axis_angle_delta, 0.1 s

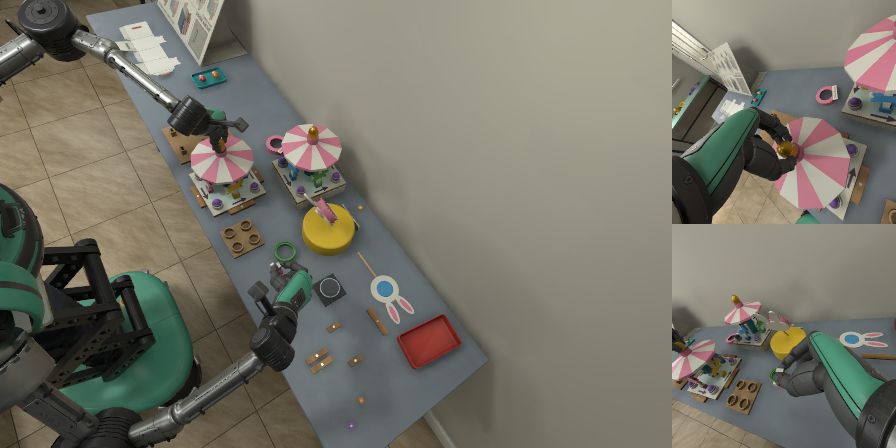R 520 -284 187, -2 80 -60, 100 2 -1, 0, tips 15 39 124, 16 55 125, 6 45 62, -10 42 56, -22 42 51. L 547 98 190, 0 0 -100, -57 -82 0, 22, tips 16 -28 124, 24 -64 125, 7 -65 125, -10 -40 66, -21 -39 59. Base. Camera 374 -568 950, 36 36 -86, 84 -53 13

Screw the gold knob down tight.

right position: 0.0 0.0 0.0; thumb: 0.1 1.2 -0.4; index: 0.2 -1.0 -0.4; ring: 0.0 0.0 0.0; little: 0.0 0.0 0.0
left position: -0.1 0.1 0.0; rotation: 0.00 0.00 -1.00 23.8; gripper: 0.4; thumb: 0.1 -2.0 -0.6; index: -0.1 0.9 -0.2; middle: -0.1 0.9 -0.3; ring: 0.0 0.0 -0.3; little: 0.0 0.0 -0.3
